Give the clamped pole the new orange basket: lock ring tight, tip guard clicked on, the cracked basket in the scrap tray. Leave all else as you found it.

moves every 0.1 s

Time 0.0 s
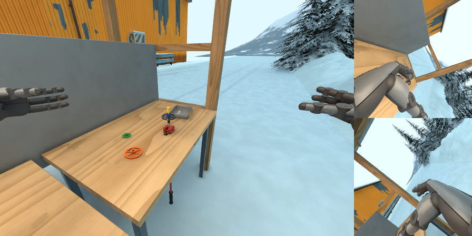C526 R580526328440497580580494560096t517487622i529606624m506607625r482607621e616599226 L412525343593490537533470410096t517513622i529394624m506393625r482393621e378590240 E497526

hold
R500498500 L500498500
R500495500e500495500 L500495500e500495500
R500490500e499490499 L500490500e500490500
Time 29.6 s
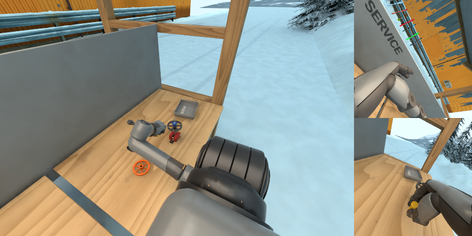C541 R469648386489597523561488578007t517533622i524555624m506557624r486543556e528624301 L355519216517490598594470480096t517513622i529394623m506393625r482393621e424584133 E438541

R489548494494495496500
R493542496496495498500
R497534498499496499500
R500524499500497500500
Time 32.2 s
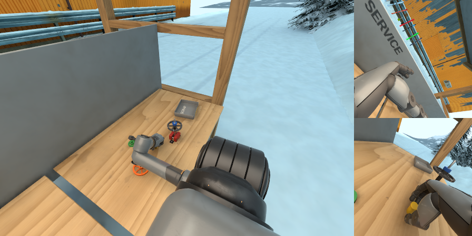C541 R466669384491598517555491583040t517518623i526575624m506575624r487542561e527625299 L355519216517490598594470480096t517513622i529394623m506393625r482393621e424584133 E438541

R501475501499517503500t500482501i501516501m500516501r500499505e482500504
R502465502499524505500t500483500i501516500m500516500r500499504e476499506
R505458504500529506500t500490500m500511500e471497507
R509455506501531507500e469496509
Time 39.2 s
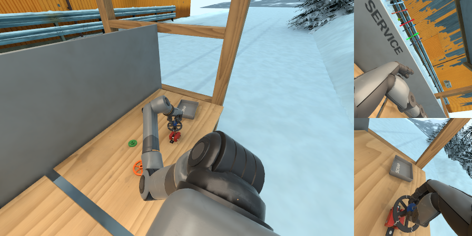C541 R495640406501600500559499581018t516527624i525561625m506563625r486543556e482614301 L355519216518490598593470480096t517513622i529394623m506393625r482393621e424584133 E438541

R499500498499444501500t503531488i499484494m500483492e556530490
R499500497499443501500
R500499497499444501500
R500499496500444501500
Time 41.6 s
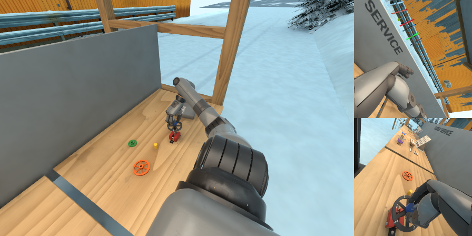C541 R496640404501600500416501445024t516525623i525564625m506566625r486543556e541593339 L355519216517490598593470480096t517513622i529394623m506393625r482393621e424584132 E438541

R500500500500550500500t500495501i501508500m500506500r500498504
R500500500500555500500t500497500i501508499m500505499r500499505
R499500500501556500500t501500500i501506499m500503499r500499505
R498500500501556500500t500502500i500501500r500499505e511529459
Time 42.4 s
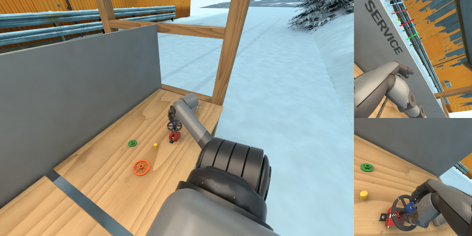C541 R495640405500600499451501587030t517523624i526571625m506570624r487541566e548616309 L355519216517490598594471480096t517513622i529394623m506393625r482393621e424584133 E438541

R498501501501556499500
R498501501500556499500
R498501501500555499500
R498501501500555498500
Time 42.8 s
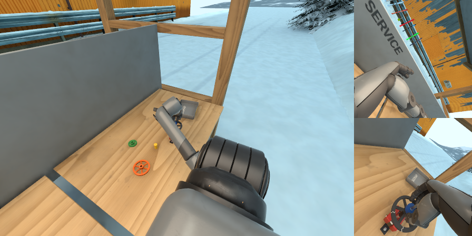C541 R496640406499600500532500595031t517523624i526571625m506570624r487541566e531622307 L355519216517490598594470481096t517513622i529394623m506393625r482393621e424584133 E438541

R499501501500556498500
R499501500500556498500
R499501500499556498500
R499500501499556499500e445475526
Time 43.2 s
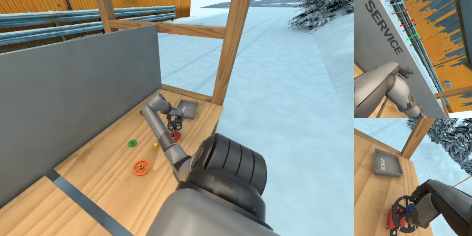C541 R496640406499600501587500549031t517523624i526570625m506570624r487541566e509618314 L355519216517490598594470481096t517513622i529394623m506393625r482393621e424584133 E438541

R500499500499556499500e438466525
R499499498499555499500e438456526
R498500497499553499500e451449530
R497500498499547499500e469448532
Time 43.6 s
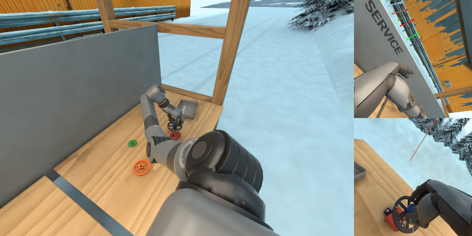C541 R497640406500600501592501460031t517523624i526570625m506570624r487541566e486601326 L355519216517490598594470481096t517513622i529394623m506393625r482393621e424584133 E438541

R496499498499528499500
hold
hold
R500499500500500500500
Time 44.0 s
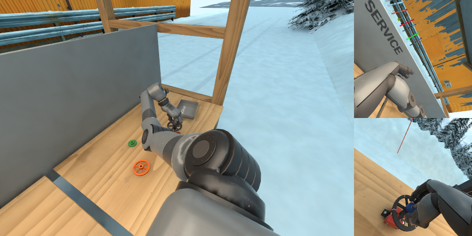C541 R496640406500600500584500446031t517523624i526570625m506570624r487541566e482593331 L355519216517490598594470480096t517513622i529394623m506393625r482393621e424584133 E438541

hold
hold
hold
hold
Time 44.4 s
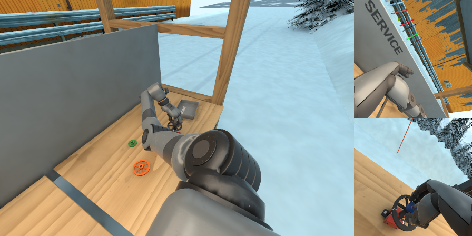C541 R496640406500600500584500446031t517523624i526570625m506570624r487541566e482593331 L355519216517490598594470480096t517513622i529394623m506393625r482393621e424584133 E438541

hold
hold
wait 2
Rt500505500i500495500m500495500e497498499
R501500500500499500500t500511500i499489500m500489500
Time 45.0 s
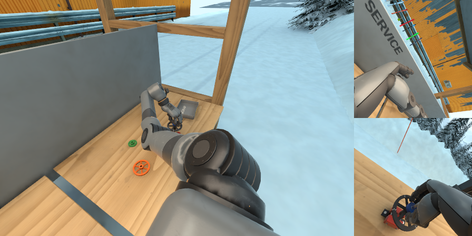C541 R496640406500600500584500446026t517525624i525568625m506567624r487541566e482592331 L355519216517490598594470480096t517513622i529394623m506393625r482393621e424584133 E438541

Rt500503500i500499500m500499500
R500501499500496500500t501509498i500498499m500498499r500500498e496501497
R499501500500480500500t502516495i500496498m500496497r500500497e488509483
R500501500500462500500t502519494i499492498m500493497
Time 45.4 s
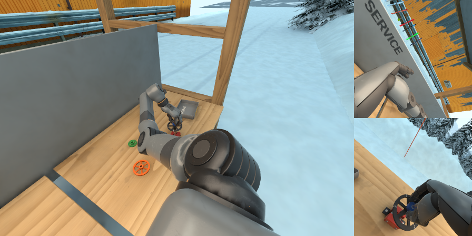C541 R496640406500600500594500465021t517529623i525567624m506566624r487541564e479594327 L355519216517490598594470480096t517513622i529394623m506393625r482393621e424584132 E438541

R500501500500451500500t501519494i499490497m500491496r500500497
R501500500500446500500t501518495m500491497r500500497
R500500501500444500500
R500501501500444500500r500500497
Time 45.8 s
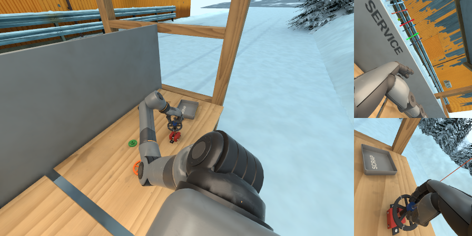C541 R496640406500600500590500543020t517529623i525565624m506565624r487541561e480609310 L355519216518490598593470480096t517513622i529394623m506393625r482393621e424584133 E438541

R500500501500444500500e524528468
R500500500500444501500e532526476
R500501500500444501500t502519494r500501498
R500501500500444501500
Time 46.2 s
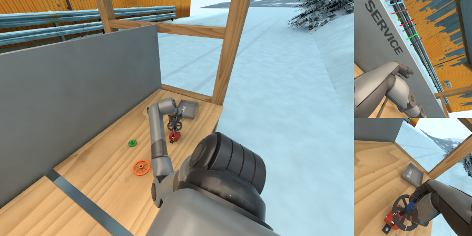C541 R495640405501600500538500592020t517528623i525565624m506564624r487541559e491619298 L355519216518490598593470480096t517513622i529394623m506393625r482393621e424584133 E438541

R500500500500445501500
R500500500500445501500r500501499
R500500500499444501500
R500500500499443501500
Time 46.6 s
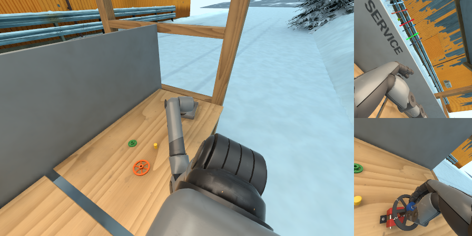C541 R495640405502600500449501586020t517529623i525565624m506564624r486542557e506623302 L355519216518490598594470480096t517513622i529394623m506393625r482393621e424584133 E438541

R500500499499444501500
R500499499499444502500
R500499499499444502500
R500499499499444501500
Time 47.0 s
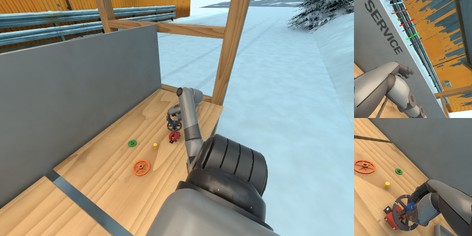C541 R495640404501600501402501519020t517529623i525565624m506564624r486542557e521618317 L355519216517490598594471480096t517513622i529394623m506393625r482393621e423584132 E438541

R500498499499444501500e532467544
R500497500499444501500e538457544
R500497499500447501500e532450542
R500498499500453501500e516451536
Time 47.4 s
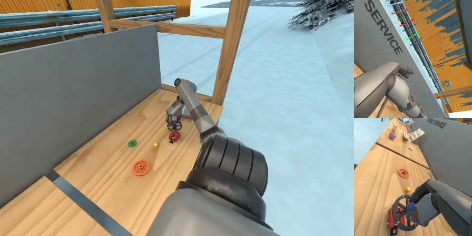C541 R496641404501600500419501442020t517528623i525565624m506564624r486542557e535601335 L355519216517490598594470480096t517513622i529394623m506393625r482393621e424584132 E438541

R501498499499472501500
R500497499
R499497499500499501500
hold
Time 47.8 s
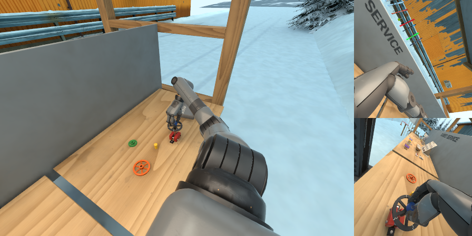C541 R497640404501600499429500429020t517528623i525565624m506564624r486542557e535593341 L355519216517490598593470480096t517513622i529394623m506393625r482393621e424584132 E438541

Rt500514496i500494499m500495498e504498500
Rt500505499i500498499m500498499
R499498498500504500500t500499500i500501500m500501500
R499498498501521500500t500499500m500501500e518511489
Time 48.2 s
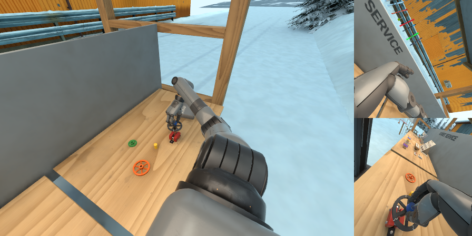C541 R496640404501600500425500434023t517526624i525566624m506565624r486542557e537592340 L355519216517490598593470480096t517513622i529394623m506393625r482393621e424584132 E438541

R499499499501539500500t500499500i500502500m500502500
R500500499500549500500t500499500i500503500m500503500
R500500499500554500500i500502500
R500500500501556500500
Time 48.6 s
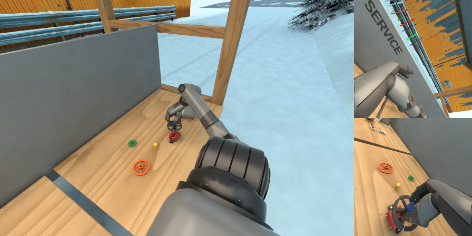C541 R495640404501600499400501492027t517525624i526569624m506568624r486542557e548603328 L355519216518490598594471480096t517513622i529394623m506393625r482393621e423584133 E438541

R499500500501556500500t500498500m500501500r500499502e509530458
R499500501501556500500t500499500i500501500m500501500r500499505
R499501501501556500500m500501500r500499505e487526466
R499501501501555500500r500499506
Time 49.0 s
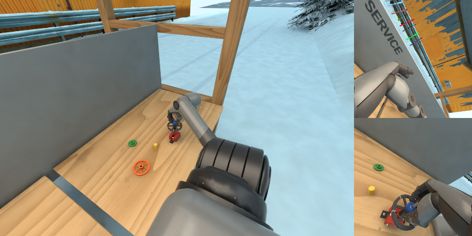C541 R496640405501600499427501569029t517524624i526569624m506569624r487541561e548615311 L355519216517490598594470480096t517513622i529394623m506393625r482393621e424584133 E438541

R498501501501555500500r500499505
R498501501500556499500
R498501501500556499500r500500502
R499501501500556498500
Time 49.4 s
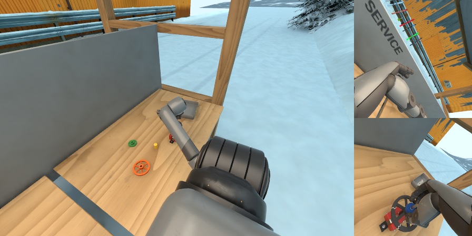C541 R496640405499600500512500599030t517523624i526570624m506569624r487540566e533622305 L355519216517490598594470480096t517513622i529394623m506393625r482393621e424584133 E438541

R499501501500556498500
R499501501500556498500
R499501501500555498500m500501500
R500500501500555499500
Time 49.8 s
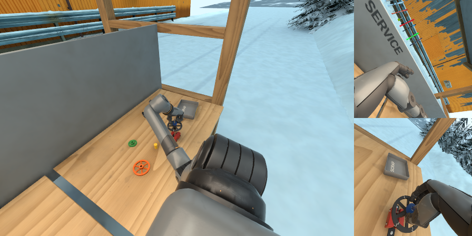C541 R496640406499600501581500558030t516523624i526570624m506570624r487541566e512620311 L355519216517490598594470481096t517513622i529394623m506393625r482393621e424584133 E438541

R501499500499556499500e448474527
R501499500499556499500e440464527
R499500499499555499500e441454528
R498501498499552498500e454447531
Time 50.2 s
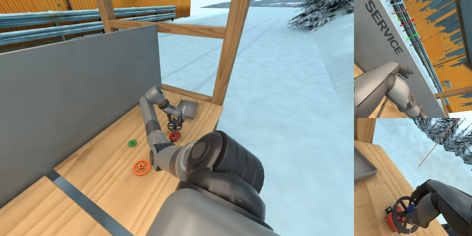C541 R497640406500600501598501478031t516522624i526570624m506570624r487541566e488606322 L355519216517490598594470481096t517513622i529394623m506393625r482393621e424584133 E438541

R498500498499546499500t501502499e471448532
R497499498499528500500
hold
Rt500499500
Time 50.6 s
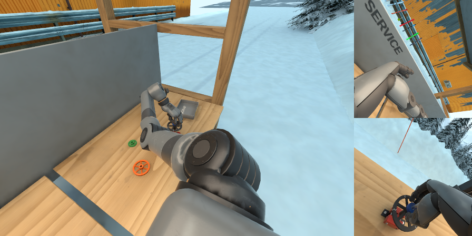C541 R496640406500600500585500447029t517524623i526570624m506570624r487541566e481592331 L355519216517490598594470480096t517513622i529394623m506393625r482393621e424584132 E438541

hold
hold
hold
Rt500504500i500496500m500495500
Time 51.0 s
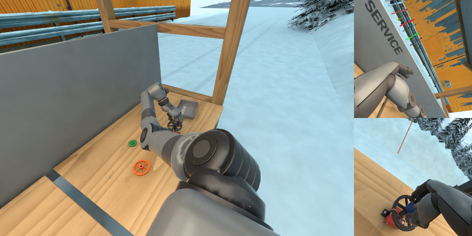C541 R496640406500600500585500447030t517523623i526570624m506570624r487541566e481592331 L355519216517490598593470480096t517513622i529394623m506393625r482393621e424584133 E438541

R500500500500499500500t500510500i499490500m500489500e496497499
Rt500502500i500500501m500499500
R499500500500496500500t501507498i500499499m500499498r500500499
R500501500500480500500t501514496i500496498m500495497r500500497e494514483
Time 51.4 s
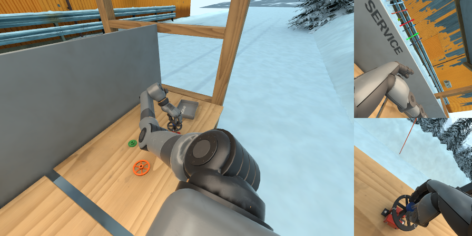C541 R496640406500600500588500453022t517528623i525566624m506567624r487541566e480592330 L355519216517490598594470480096t517513622i529394623m506393625r482393621e424584133 E438541

R500501500500462500500t501517495i499493498m500492497
R500500500500451500500r500500497
R500500500500446500500t500516495i499493498m500491497r500500497
R500500500500445500500e513536457
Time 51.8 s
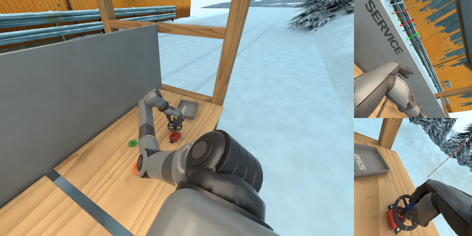C541 R496640406500600500597500524019t518530623i525564624m506566624r487541562e479605314 L355519216517490598593470480096t517513622i529394623m506393625r482393621e424584133 E438541

R500500500500444500500r500500497
R500500500500444501500e521527466
R501500500500445501500r500501497e534526476
R501500500500445501500e542524485
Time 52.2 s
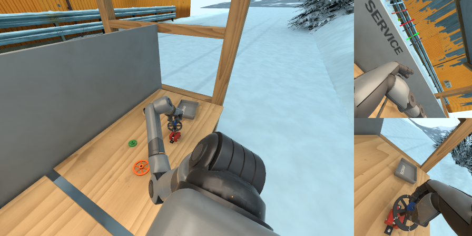C541 R495640405501600499547500588019t518529623i525564624m506566624r487541559e489618300 L355519216518490598593470480096t517513622i529394623m506393625r482393621e424584133 E438541

R501500500500444501500
R501500500500444501500r500501498
R501500500500444501500
R501500500499444501500
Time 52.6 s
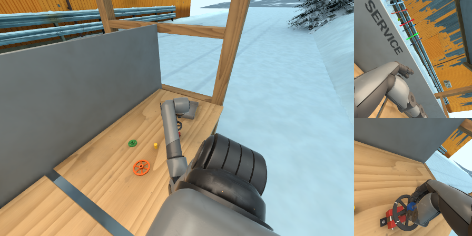C541 R495640405502600500467501594019t518529623i525564624m506566624r486542556e505623300 L355519216518490598593470480096t517513622i529394623m506393625r482393621e424584133 E438541

R501499500499444502500
R501499500499444502500
R501499500499444502500
R501499500499444501500
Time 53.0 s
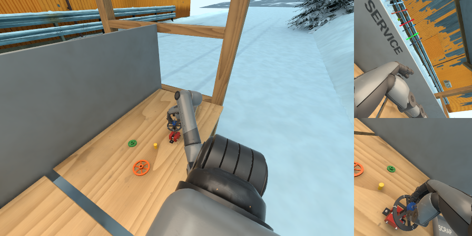C541 R495640404501600500408501539019t518529623i525564624m506566624r486542556e521620313 L355519216517490598594471480096t517513622i529394623m506393625r482393621e424584133 E438541

R501498500499444501500
R500497501499443502500e529464545
R500497501499444502500e534455546
R500497500499447501500t499518495i500495499e527448544
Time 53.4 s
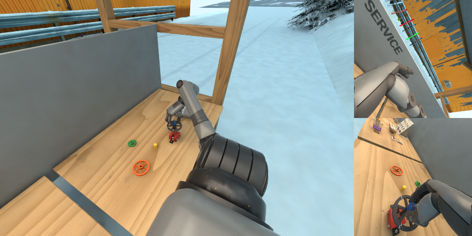C541 R496640404501600500410501457019t518529623i525564624m506565624r486542556e533605331 L355518216517490598594471480096t517513622i529394623m506393625r482393621e423584132 E438541

R499497500500453501500e512449538
R500497500500472501500
R500497500e501487509
R499497500500499500500e501496502
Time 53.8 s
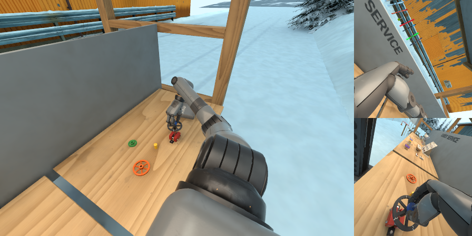C541 R497640404501600500430500429019t517529623i525564624m506566624r486542556e537591341 L355519216517490598593470480096t517513622i529394623m506393625r482393621e424584132 E438541

hold
hold
Rt500513496i500496499m500493498
R499498499500504500500t500504499i500498499m500498499e508498499
R499498499500521500500t500499500i500501500m500501500e524504490
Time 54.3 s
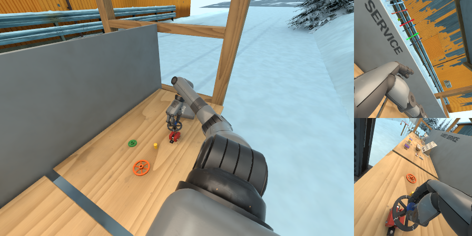C541 R497640404501600500428500430020t517529623i525564624m506566624r486542556e538591341 L355519216517490598594470480096t517513622i529394623m506393625r482393621e424584132 E438541

R498498499501539500500t500499500
R499499499501550500500t500499500i500502500m500502500
R500500500500554500500t501499500i500502500m500503500
R500500500500556500500i500503500m500502500
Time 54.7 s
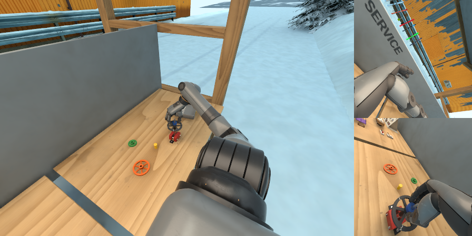C541 R496640404501600500400501491026t516525624i525566624m506568624r486542556e552600329 L355518216518490598594471480096t517513622i529394623m506393625r482393621e423584133 E438541

R499500500501556500500t501500499i500502500e514528459
R499501500501556500500t500499500r500499502
R499501501501556500500i500501500r500499504
R499501501501556499500t500499500e480526473
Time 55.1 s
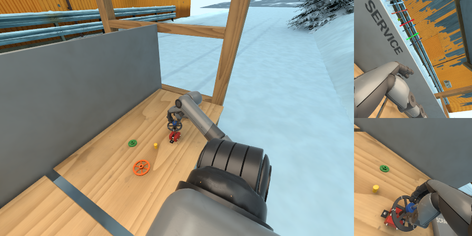C541 R495639404500600499426501568028t517524623i525568624m506569624r487541558e555611313 L355519216517490598594470480096t517513622i529394623m506393625r482393621e424584133 E438541

R500501502501556499500r500499504
R499501502501556499500i500501500m500501500r500499505e456524486
R499502501500556499500r500499505
R499502500500556499500
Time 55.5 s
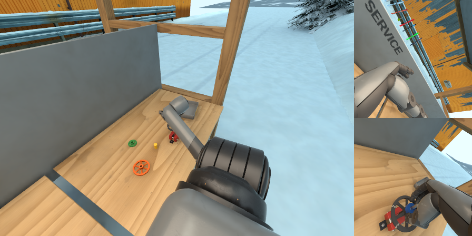C541 R495639405499600499501501600030t517523623i526569624m506570624r487540564e538620307 L355519216517490598594470480096t517513622i529394623m506393625r482393621e424584133 E438541

R500501501500556498500
R500501501500556498500r500500501
R500501500500556498500
R500500500499556498500
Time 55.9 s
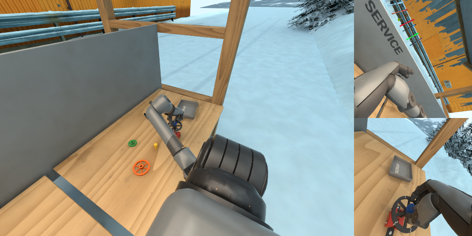C541 R496640406499600500567501574031t517523623i526570624m506570624r487540566e516620312 L355519216517490598594470481096t517513622i529394623m506393625r482393621e424584133 E438541

R500499500499556498500e442476524
R501499500499556498500e435467523
R500501498499555498500e438458525
R499501497499553499500e450450528
